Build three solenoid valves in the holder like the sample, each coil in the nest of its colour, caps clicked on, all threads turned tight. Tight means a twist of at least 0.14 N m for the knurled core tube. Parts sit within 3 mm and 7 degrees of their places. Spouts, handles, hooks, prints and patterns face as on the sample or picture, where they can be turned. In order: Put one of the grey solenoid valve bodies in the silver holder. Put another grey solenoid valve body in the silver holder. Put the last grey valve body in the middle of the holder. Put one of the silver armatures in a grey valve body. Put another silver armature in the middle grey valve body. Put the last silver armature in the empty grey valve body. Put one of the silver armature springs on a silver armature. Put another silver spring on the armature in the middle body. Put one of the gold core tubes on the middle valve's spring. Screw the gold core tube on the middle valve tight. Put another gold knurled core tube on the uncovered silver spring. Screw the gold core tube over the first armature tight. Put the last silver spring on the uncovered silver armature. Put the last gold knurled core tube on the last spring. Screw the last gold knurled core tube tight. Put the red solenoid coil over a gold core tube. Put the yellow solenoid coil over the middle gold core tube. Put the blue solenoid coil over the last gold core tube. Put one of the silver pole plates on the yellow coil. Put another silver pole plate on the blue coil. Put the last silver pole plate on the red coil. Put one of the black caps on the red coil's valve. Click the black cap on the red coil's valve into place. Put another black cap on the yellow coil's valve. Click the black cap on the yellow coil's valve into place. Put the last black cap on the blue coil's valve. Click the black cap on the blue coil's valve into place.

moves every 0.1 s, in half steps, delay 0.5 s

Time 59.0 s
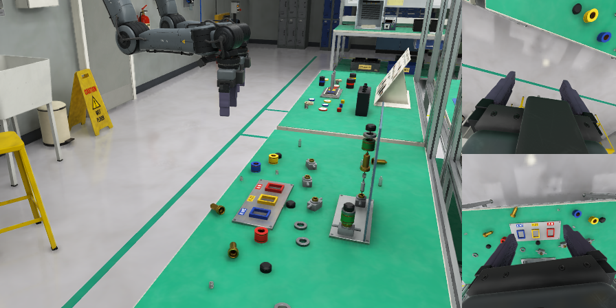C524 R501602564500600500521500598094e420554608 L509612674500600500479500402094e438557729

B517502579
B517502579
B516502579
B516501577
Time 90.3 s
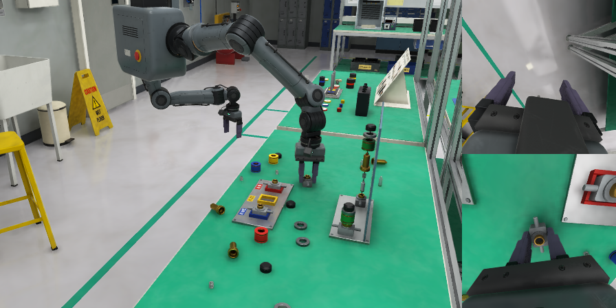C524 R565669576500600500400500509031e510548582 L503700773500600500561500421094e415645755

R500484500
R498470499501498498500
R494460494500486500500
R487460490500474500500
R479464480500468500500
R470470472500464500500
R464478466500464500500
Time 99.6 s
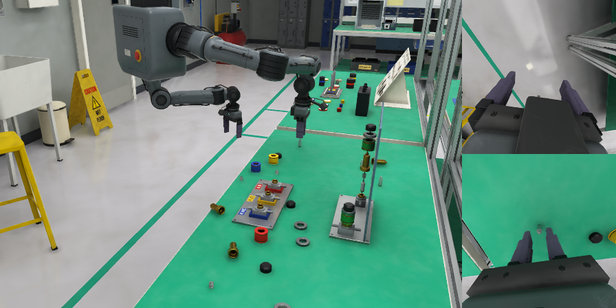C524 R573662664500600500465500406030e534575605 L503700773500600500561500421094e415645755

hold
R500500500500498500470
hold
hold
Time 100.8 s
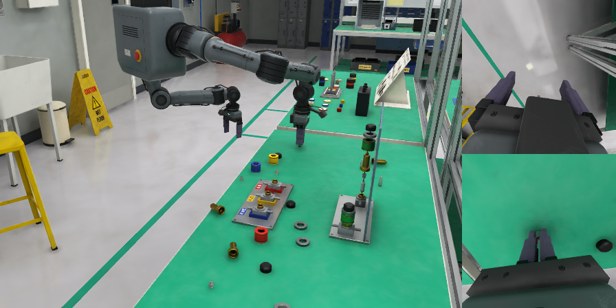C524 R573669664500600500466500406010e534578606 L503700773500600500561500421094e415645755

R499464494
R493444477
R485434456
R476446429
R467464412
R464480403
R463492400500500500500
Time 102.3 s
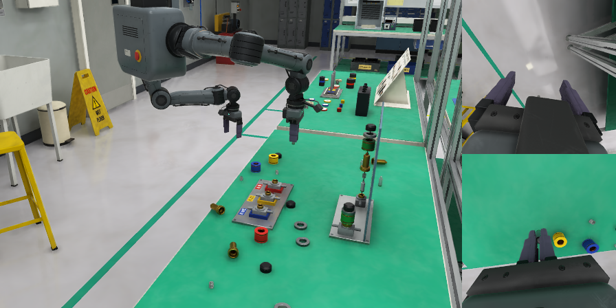C524 R559653627500600500466500406010e509557580 L503700773500600500561500421094e415645755

R464498398e444474489
R464500398e452474494
R465502401e460480496
R464504405e466486498
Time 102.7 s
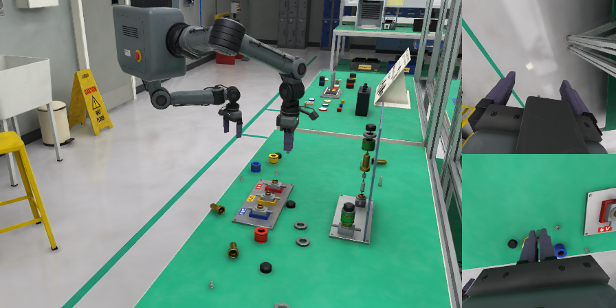C524 R551653605500600500466500406010e494547574 L503700773500600500561500421094e415645755

R471508421e478494498
R480514441
R489516468
R495514490
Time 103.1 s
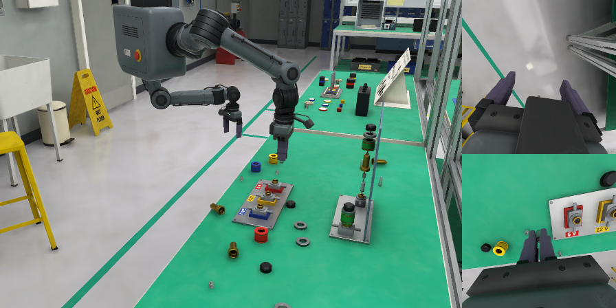C524 R543652582500600500466500406010e482542572 L503700773500600500561500421094e415644755

R500508500
hold
hold
R500506500
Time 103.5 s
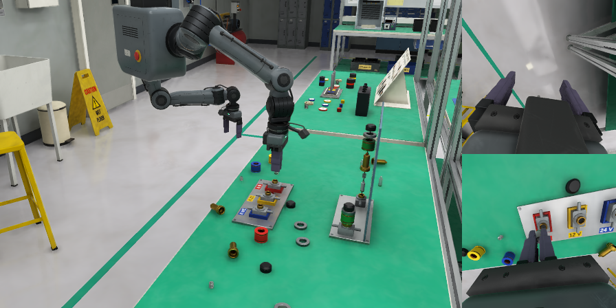C524 R536654565500600500466500406010e477540571 L503700773500600500561500421094e415645755

R500514500
R500518500
R500516500
R500514500
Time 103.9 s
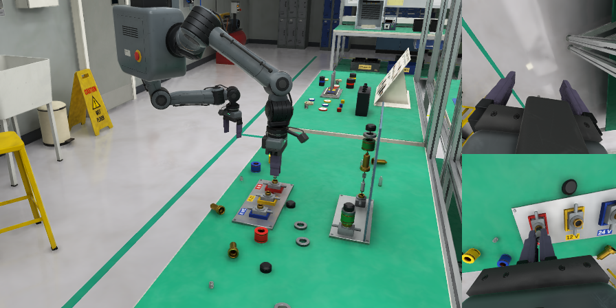C524 R536656563500600500466500406010e477541571 L503700773500600500561500421094e415645755

R500512500
R502508501
hold
R500500500
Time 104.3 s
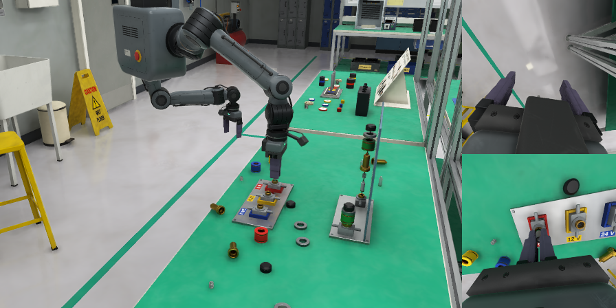C524 R536659564500600500466500406010e478542571 L503700773500600500561500421094e415645755

hold
hold
hold
R500500500500500500515
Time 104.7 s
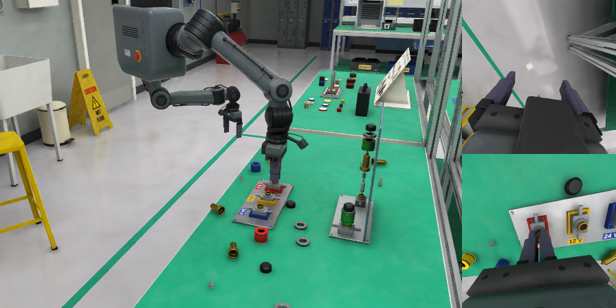C524 R536661564500600500466500406010e480543571 L503700773500600500561500421094e415645755

hold
hold
hold
hold
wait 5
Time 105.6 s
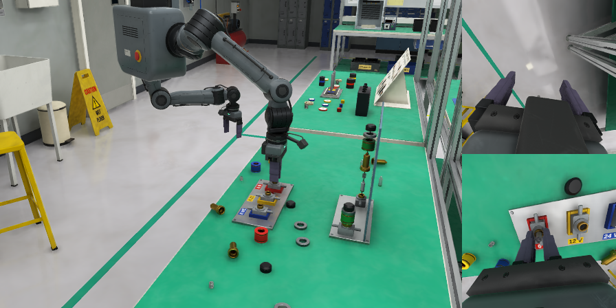C524 R536662564500600500466500406025e479543571 L503700773500600500561500421094e415645755

R500484500
R503468502
R516460508498500499500
R533458515499500497504
R558470531499500497500e522506502
R580488542498500496500e547524503
R591498547499500494500
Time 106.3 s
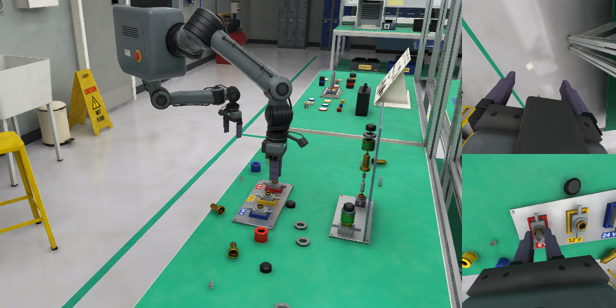C524 R536659564500600500466500406025e479542571 L503700773500600500561500421094e415645755

R593500548499500494500
R591500547499500494500
R591500547497500493500
R591500547497500493500
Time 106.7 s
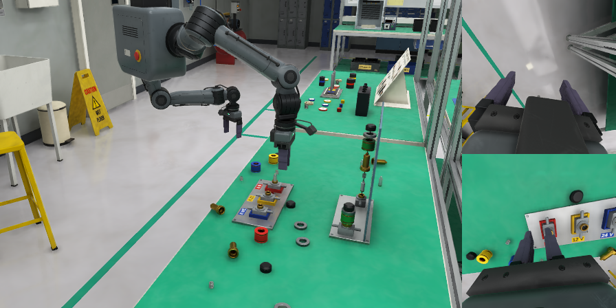C524 R546652569502600499466500406025e480541572 L503700773500600500561500421094e415645755

R590500548499500494500
R590500548499500494500
R589500546497500493500
R589500546497500493500
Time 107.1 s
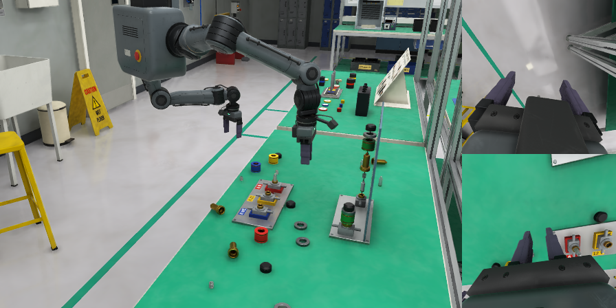C524 R566652579506600498466500406029e494547574 L503700773500600500561500421094e415645755

R591500547497500493500
R593500548497500493500
R591502547
R588508545498500496500
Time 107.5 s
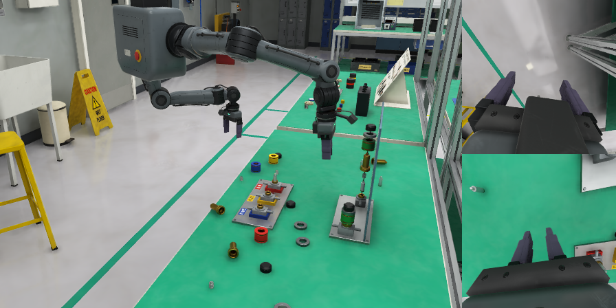C524 R586652589510599497466500406029e509555580 L503700773500600500561500421094e415645755

R582514543497500493500e563528585
R563524532497500493500
R541528518
R517528506
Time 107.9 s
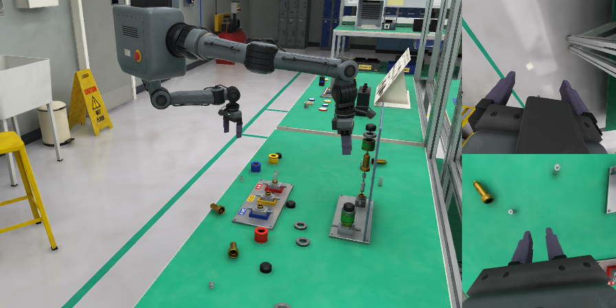C524 R606652599515599495466500406029e524567591 L503700773500600500561500421094e415645755

R507518500499500497500
hold
R501502498
hold
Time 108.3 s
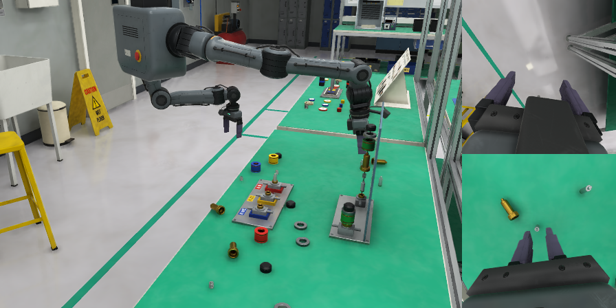C524 R622656608518598494466500406029e537574609 L503700774500600500561500421094e415645755

hold
R500512500
R500524500
R500532500
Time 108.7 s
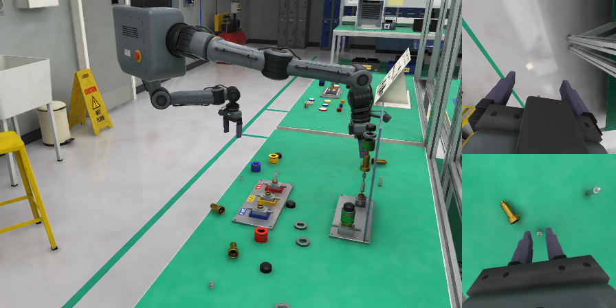C524 R623659608519598494466500406029e539576613 L503700773500600500561500421094e415645755

R502534501
R500528500
R500520500
hold
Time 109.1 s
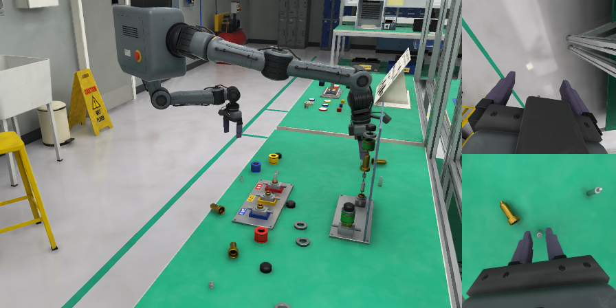C524 R623661608519598493466500406029e539577614 L503700773500600500561500421094e415645755

R500502500
R500500500
R500500500500500500471
hold
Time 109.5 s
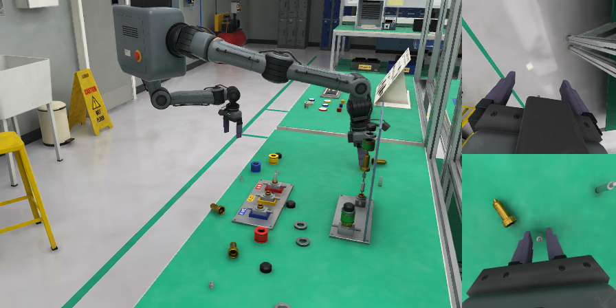C524 R623667608519598494466500406029e540580617 L503700773500600500561500421094e415645755

hold
hold
hold
hold
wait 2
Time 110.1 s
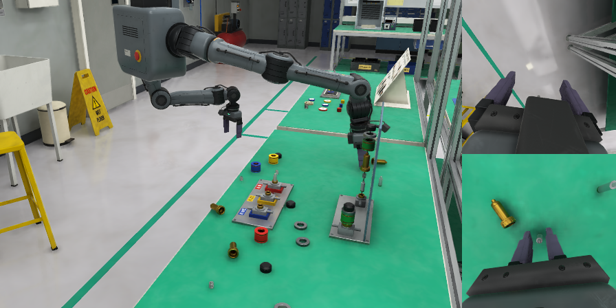C524 R623668608519598494466500406029e540580617 L503700773500600500561500421094e415645755

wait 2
R498484499
R495466497
R483446485
R466436475
R444446458
R426462448
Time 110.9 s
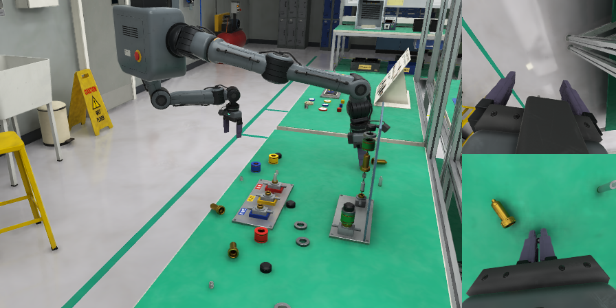C524 R623668608519598494466500406010e540580617 L503700773500600500561500421094e415645755

R416478441500500500500
R415490440
R415498440
R415500440
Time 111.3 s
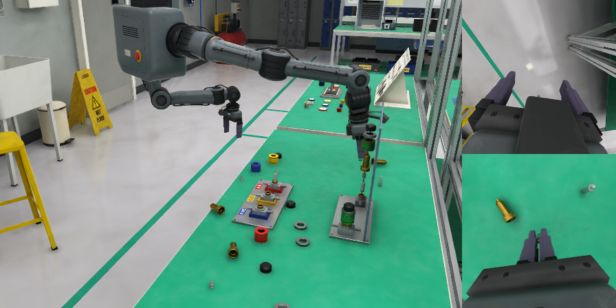C524 R620657605519598493466500406010e535575606 L503700774500600500561500421094e415645755

R415500440e429446459
R416500441e432456465
R416500441
R416500439
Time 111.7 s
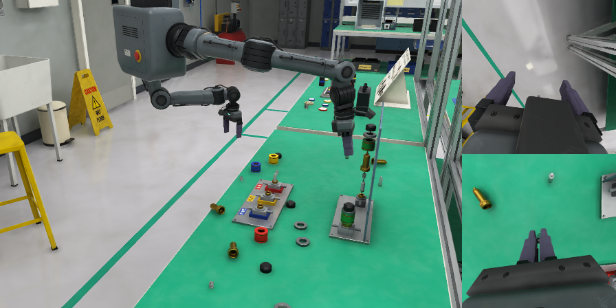C524 R602652593519598493466500406010e519563587 L503700773500600500561500421094e415645755

R416502439
R416500439e432468484
R415500440e433474487
R415500440e435474491
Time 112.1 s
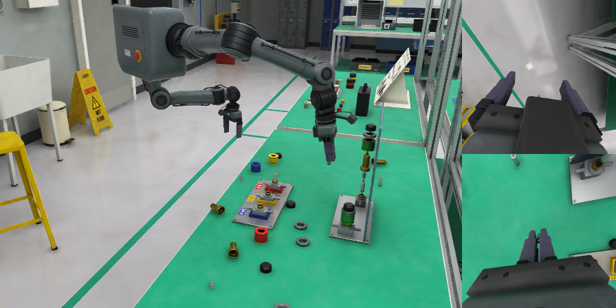C524 R583652580519598493466500406010e504551578 L503700773500600500561500421094e415645755

R416500439e440476494
R416500439e441480497
R417500440e444484499
R421502445e451488500
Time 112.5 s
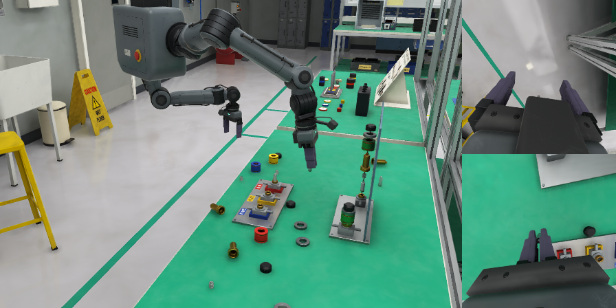C524 R564652567519598493466500406010e489542573 L503700773500600500561500421094e415644755

R434508455e463496499
R453514466
R475516483
R493514493
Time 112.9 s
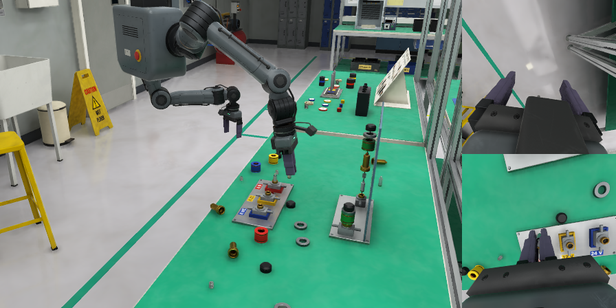C524 R546652553519598493466500406010e475537572 L503700773500600500561500421094e415645755

hold
R500502500
hold
hold
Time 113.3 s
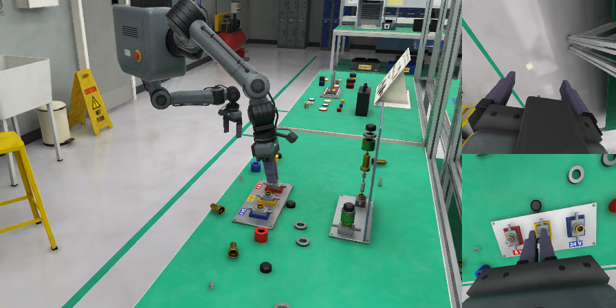C524 R531654543519598493466500406010e466535572 L503700773500600500561500421094e415645755

R500506500
R500514500
R500518500
R500516500
R500514500
